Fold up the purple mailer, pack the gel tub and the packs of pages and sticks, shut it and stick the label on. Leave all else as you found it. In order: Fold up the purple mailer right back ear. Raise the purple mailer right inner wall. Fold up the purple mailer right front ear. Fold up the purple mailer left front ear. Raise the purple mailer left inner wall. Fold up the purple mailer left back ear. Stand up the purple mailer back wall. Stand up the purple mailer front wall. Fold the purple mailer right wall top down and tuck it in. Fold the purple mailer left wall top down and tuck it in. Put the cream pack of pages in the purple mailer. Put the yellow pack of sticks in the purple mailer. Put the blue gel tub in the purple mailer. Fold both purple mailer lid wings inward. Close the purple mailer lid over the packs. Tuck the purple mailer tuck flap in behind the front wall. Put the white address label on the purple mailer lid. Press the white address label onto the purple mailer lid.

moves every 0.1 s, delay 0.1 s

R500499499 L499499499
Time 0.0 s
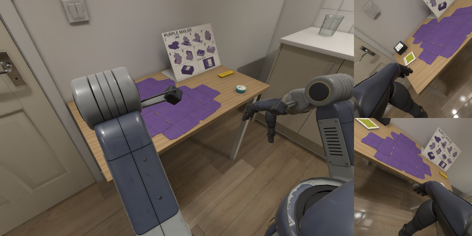C541 R566602355500600500460500592096t515488623i521606624m504606625r487607622l472604602e599605282 L468583324500600500540500408096t515512623i521394624m504394625r487393622l472396602e507584252 E476540

R500496499 L499497499
R499490499e500491500 L500490498e500491500
R499482498e499483499 L500482498e500483499
R499476498e500477500 L499476498e500477500
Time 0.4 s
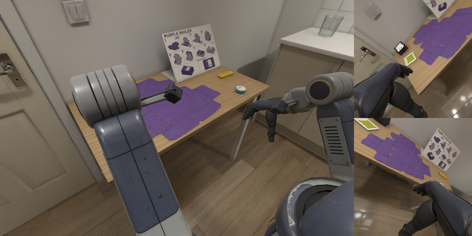C541 R566602355500600500460500592096t515488623i521606624m504606625r487607622l472604602e599605282 L468583324500600500540500408096t515512623i521394624m504394625r487393622l472396602e507585253 E476540

R499473498e501476502 L499474498e500475502
R500475499e501477502 L500475499e500477502
R500478499e500480501 L500479499e500479501
R499482499e499482499 L499483499e500482499
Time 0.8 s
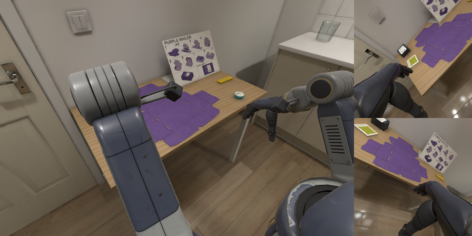C541 R567601355500600500460500592096t515488623i521606624m504606625r487607622l472604602e599605283 L468582324500600500540500408096t515512623i521394624m504394625r487393622l472396602e507584253 E476540

R499488499e498487497 L499488499e500487497
hold
hold
hold
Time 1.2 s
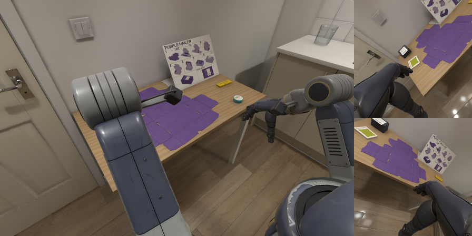C541 R566603356500600500460500592096t515488623i521606624m504606625r487607622l472604602e598605282 L468584324500600500540500408096t515512623i521394624m504394625r487393622l472396602e507584253 E476540

hold
hold
B500499500
B502496501
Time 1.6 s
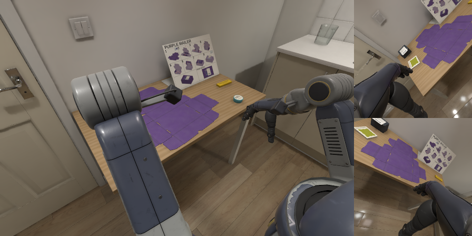C541 R566602355500600500460500592096t515488623i521606624m504606625r487607622l472604602e599605282 L468583324500600500540500408096t515512623i521394624m504394625r487393622l472396602e507584253 E476540

B504490503
B505484505
B507479507
B509474508
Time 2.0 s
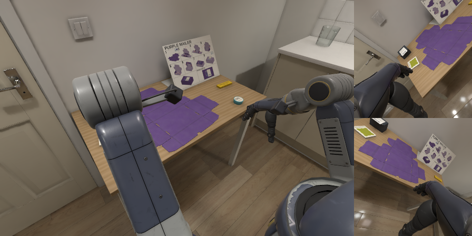C541 R567602356500600500460500592096t515488623i521606624m504606625r487607622l472604602e598605281 L468583324500600500540500408096t515512623i521394624m504394625r487393622l472396602e507584252 E476540

B511469510
B513464511
B514459512
L500500499 B515455514
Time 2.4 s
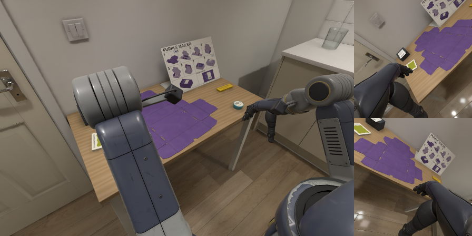C541 R567602356500600500460500592096t515488623i521606624m504606625r487607622l472604602e597605280 L468583324500600500540500408096t515512623i521394624m504394625r487393622l472396602e506584251 E476540

B517452515
B519449516
B520446517
R499499499 B520443518
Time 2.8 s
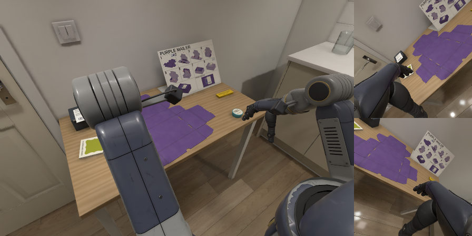C541 R567602356500600500460500592096t515488623i521606624m504606625r487607622l472604602e597605279 L468583324500600500540500408096t515512623i521394624m504394625r487393622l472396602e505584251 E476540

B521441518
B522439519
B522438519
B522437520
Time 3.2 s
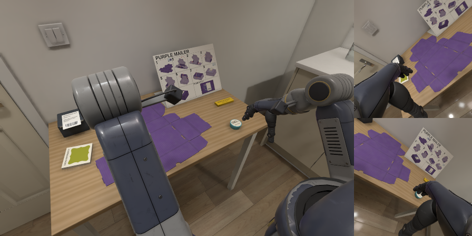C541 R567602356500600500460500592096t515488623i521606624m504606625r487607622l472604602e596605279 L468583324500600500540500408096t515512623i521394624m504394625r487393622l472396602e504584250 E476540

B522437520
B523437520
B522438519
B522439519
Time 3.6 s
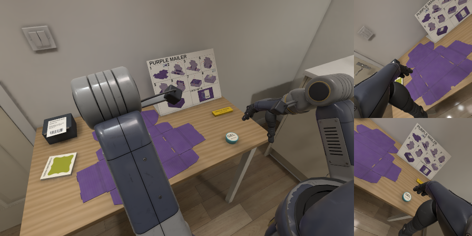C541 R566602356500600500460500592096t515488623i521606624m504606625r487607622l472604602e596605279 L468583324500600500540500408096t515512623i521394624m504394625r487393622l472396602e504584250 E476540

B521441518
B520443518
B519445517
B519448516
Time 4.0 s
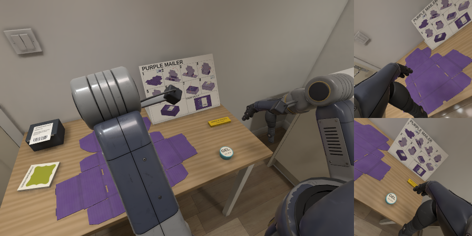C541 R566602355500600500460500592096t515488623i521606624m504606625r487607622l472604602e598605282 L468583324500600500540500408096t515512623i521394624m504394625r487393622l472396602e507584252 E476540

B517452515
B516456514
B514460512
B512464511
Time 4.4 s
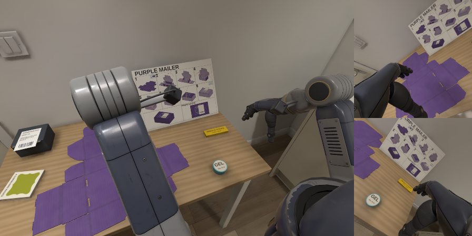C541 R566602355500600500460500592096t515488623i521606624m504606625r487607622l472604602e598605281 L468583324500600500540500408096t515512623i521394624m504394625r487393622l472396602e507584252 E476540

B510469510
B509474508
L499499498 B507479506
B506485505
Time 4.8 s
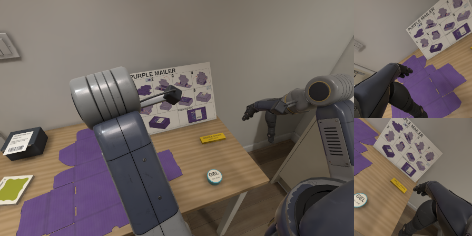C541 R566602355500600500460500592096t515488623i521606624m504606625r487607622l472604602e597605280 L468583324500600500540500408096t515512623i521394624m504394625r487393622l472396602e506584251 E476540

B504490503
hold
hold
hold
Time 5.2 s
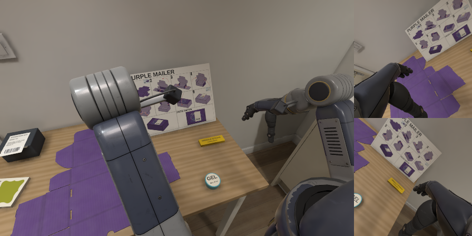C541 R566602355500600500460500592096t515488623i521606624m504606625r487607622l472604602e598605281 L468583323500600500540500408096t515512623i521394624m504394625r487393622l472396602e507584252 E476540

hold
hold
E501500
E514505
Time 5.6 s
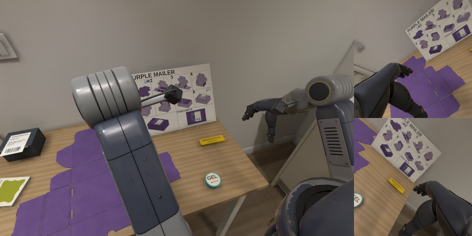C541 R567602355500600500460500592096t515488623i521606624m504606625r487607622l472604602e599605282 L468583324500600500540500408096t515512623i521394624m504394625r487393622l472396602e507584252 E476540

E542513
E575524
E601532
E610535
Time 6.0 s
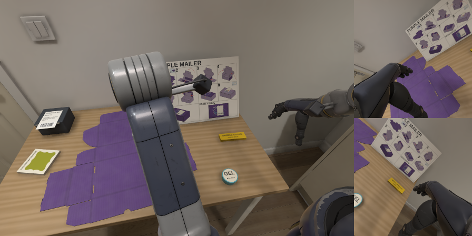C546 R597601334500600500485500599096t515488623i521606624m504606625r487607622l472604602e609603254 L493582329500600500515500401096t515512623i521394624m504394625r487393622l472396602e513582250 E491545

E599532
E570522
hold
hold
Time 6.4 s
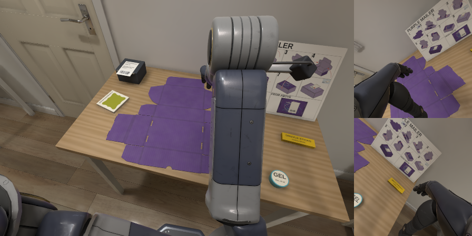C552 R626598296500600500519500598096t515488623i521606624m504606625r487607622l472604602e611601217 L527579326500600500481500402096t515512623i521394624m504394625r487393622l472396602e518580245 E510551

hold
hold
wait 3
Lm500502500
Li498500500m500519499r500511501l500502501
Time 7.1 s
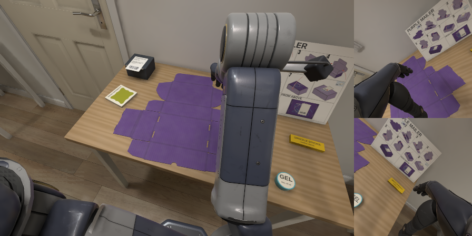C552 R628598292500600500522500598096t515488623i521606624m504606625r487607622l472604602e610601214 L530579325500600500478500402096t515512623i521394624m504394625r487393622l472396602e519580244 E512552

Li496500500m500544485r500542494l502524507
Li495500500m501554462r502563467l506554496
Lm502539457r503549448l507560468
Li498500500m502516471r502521458l505536455
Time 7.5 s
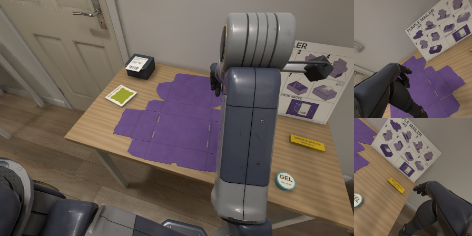C552 R628598292500600500522500598096t515488623i521606624m504606625r487607622l472604602e610601213 L530579325500600500478500402073t515512623i516396624m505453590r489458589l477452596e519580244 E512552

Ll501510466
Lm500501494
Lm500500495r500500498l500498495
Rm500498500 Lr500500498l500499497
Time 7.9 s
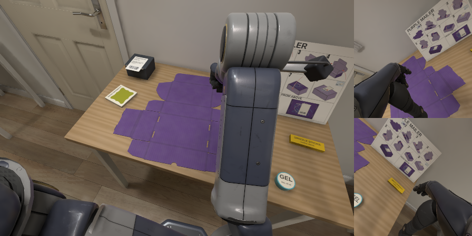C552 R628598292500600500522500598096t515488623i521606624m504606625r487607622l472604602e610601214 L530579325500600500478500402072t515512623i515394624m506457577r490461570l478462562e519580244 E512552

Ri498500500m500481499r500489501l500498501 Lr500500498l501500498
Ri496500500m500456485r500458494l502476507 Lr500500498
Ri495500500m502446462r502437467l506446496
Rm502461457r503451448l507440468
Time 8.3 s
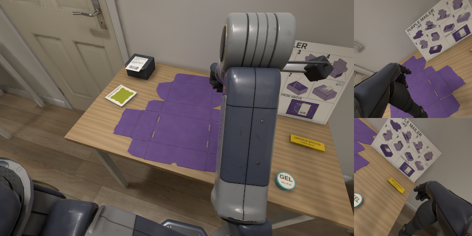C552 R628598292500600500522500598085t515488623i518605624m504570616r487575619l473587608e610601214 L530579325500600500478500402072t515512623i515394624m506456574r490461567l479461560e519580244 E512552

Ri498500500m502484471r502479458l505464455 Lr500499499
Rl501490466
Rm500499494
Rm500500495r500500498l500502495
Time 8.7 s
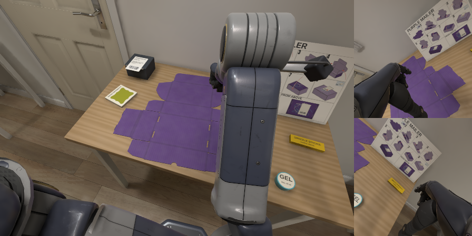C552 R628598292500600500522500598072t515488623i515605624m506544579r490539570l478538564e610601213 L530579325500600500478500402072t515512623i515394624m506456574r490460567l479461560e519580244 E512552

Rr500500498l500501497
Rr500500498l501500498 L500497501501501499500
Rr500500498 L501494505503501498500e500502506
L503490509505502498500e500504511
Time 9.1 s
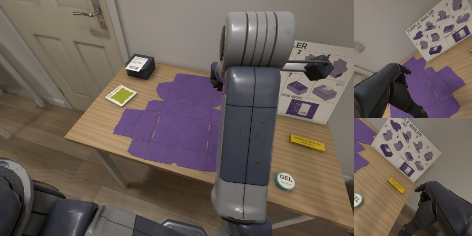C552 R628598292500600500522500598072t515488623i515606624m506544574r490539568l479539560e610601214 L530578326501600502477502403072t515512623i515394624m506456574r490460566l479461560e519580245 E512552

Rr500501499 L505487513506504497500e500505516
Rr500501499 L506483516508505496500e500504518
L507480518510506496500e499506521
L508476520512507496500e498507524
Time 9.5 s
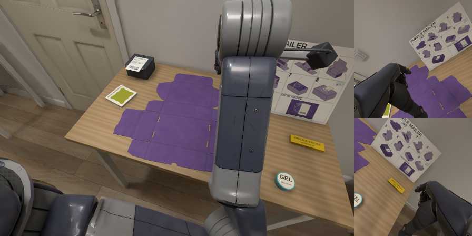C552 R628598292500600500522500598072t515488623i515606624m506544574r490540567l479539560e610601213 L533572332506599511472513405072t515512623i515394624m506456574r490460566l479461560e519582250 E512552

L510473521514508496500e496508528
L511472521515509497500e494509531
L511472521516510498500e492510534
L512472520516511499500e489510537
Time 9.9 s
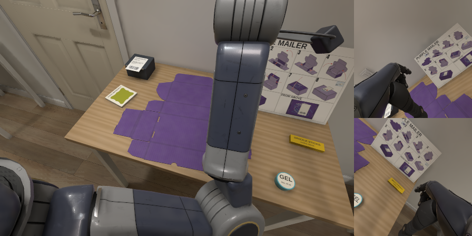C552 R628598292500600500522500598072t515488623i515606624m506544574r490540567l479539560e610601213 L539559344513593533459536416072t515512623i515394624m506456574r490460566l479461560e517586267 E512552

L513474518517513501500e486510538
L515478516516514502500e482511539
L516483514516515503500e478511540
L516490512515516505500e474512540
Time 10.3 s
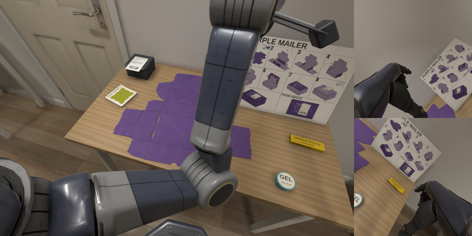C552 R628598292500600500522500598072t515488623i515606624m506544574r490540567l479539560e610601213 L546549351518585550445551434072t515512623i515394624m506456574r490460566l479461560e512589279 E512552

L516499511513517507500e470512539
L515508510510518508500e466511538
L513514508509518509500e463510536
L507514506508517509500e460506535
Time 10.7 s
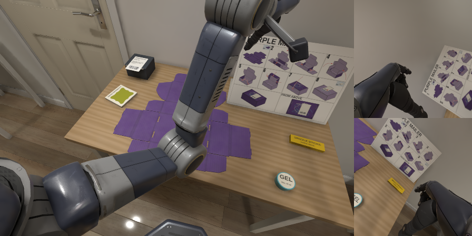C552 R628598292500600500522500598072t515488623i515606624m506544574r490540567l479539560e610601213 L553550356523577559425553460072t515512623i515394624m506456574r490460566l479461560e499593297 E512552

L501510504508516509500e457500535
L496510503508515510500e456495533
L491517503506515512500e453493530
L487526504503514513500e450491527
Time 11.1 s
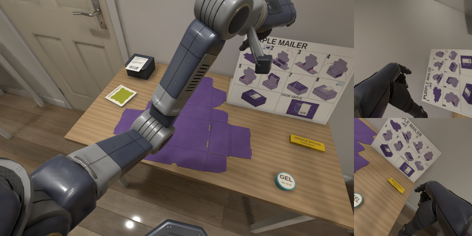C552 R628598292500600500522500598072t515488623i515606624m506544574r490540567l479539560e610601213 L554556358525573563411543486072t515512623i515394624m506456574r490460566l479461560e482594312 E512552

L483534505500513513500e448492522
L478540505497511513500e449493516
L472545504495510513500e448493511
L467548503492509513500e448492507
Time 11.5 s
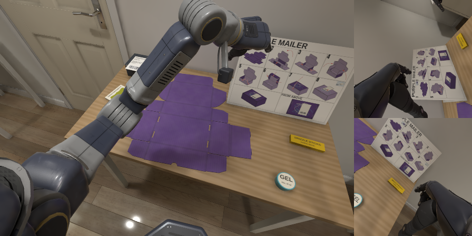C552 R628598292500600500522500598072t515488623i515606624m506544574r490540567l479539560e610601213 L545575361519580557402521504072t515512623i515394624m506456574r490460566l479461560e454590323 E512552

L463549502489507511500e450491503
L460549500487505510500e452492499
L459547498486503509500e456492496
L458544496486501508500e459491494
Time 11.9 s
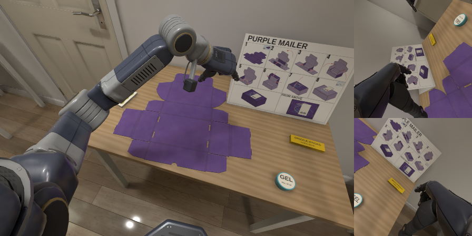C552 R628598292500600500522500598072t515488623i515606624m506544574r490540567l479539560e610601213 L528598361509591541401506509072t515512623i515394624m506456574r490460566l479461560e433587323 E512552

L458540494485500506500e462491492
L459536492485499504500e465492490
L462532491486498503500e469493489
L465528491487498502500e474494489
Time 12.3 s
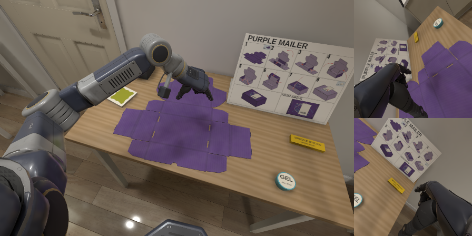C552 R628598292500600500522500598072t515488623i515606624m506544574r490540567l479539560e610601213 L510614357502598521400501507072t515512623i515394624m506456574r490460566l479461560e417583318 E512552

R499499499 L469524491488498502500e478496489
L473519491490497501500e482497490
L478515492491497500500e485496492
L483511493493498500500e489496494
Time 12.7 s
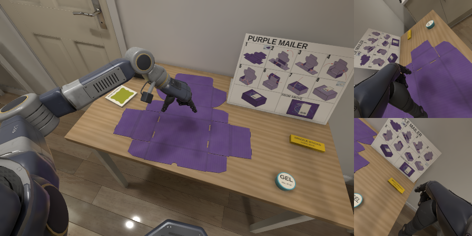C552 R628598292500600500522500598072t515488623i515606624m506544574r490540567l479539560e610601213 L498624353500600505400500503072t515512623i515394624m506456574r490460566l479461560e408582314 E512552

L487508495495498500500e492497495
L492505496e495498497
L496502498499499500500
hold
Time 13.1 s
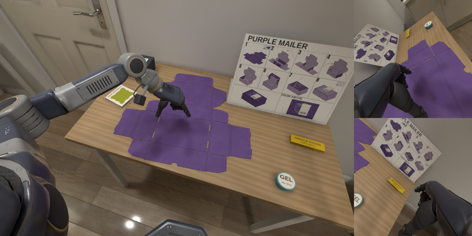C552 R628598292500600500522500598072t515488623i515606624m506544574r490540567l479539560e610601213 L495626352500600500400500501072t515512623i515394624m506456574r490460566l479461560e405581312 E512552

L499499499
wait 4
L499499498
hold
hold
